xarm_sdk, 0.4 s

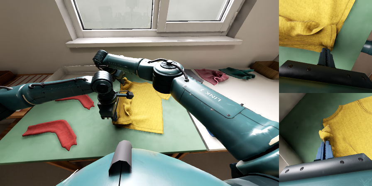R 617 35 80, 37 -30 -88, -63 -77 0, 4. L 373 73 43, -1 -1 -100, -99 16 1, 2. Base. Head -8 43. Camera 111 -12 436, 73 -10 -68, -14 -99 0
right.set_servo_cartesian([616.5, 34.7, 79.7, 180.0, -28.4, -39.4])
right.set_gripper_position(28)
left.set_servo_cartesian([373.5, 72.5, 43.5, 179.5, -0.5, -99.1])
left.set_gripper_position(19)
base.move(0.0, 0.0, 0.0)
head.move(-8.0, 42.9)

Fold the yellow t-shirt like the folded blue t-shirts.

right.set_servo_cartesian([614.2, 19.2, 79.8, 180.2, -27.5, -40.0])
right.set_gripper_position(40)
left.set_servo_cartesian([372.9, 68.5, 47.1, 179.6, -0.2, -99.7])
left.set_gripper_position(39)
base.move(0.0, -0.1, 0.0)
